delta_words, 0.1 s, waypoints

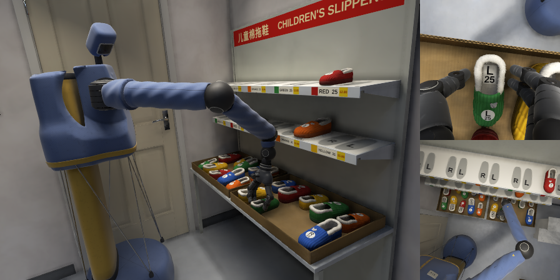R 189 675 1204, -25 96 -14, -49 0 87, 77, tips 0 -50 177, 15 49 178, -15 48 178. Base. Camera 729, -2 26 97, 100 9 0

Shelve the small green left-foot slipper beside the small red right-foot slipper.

R down 5 tipaway 0 open 1t500500500i500500500m500499500 B500500500
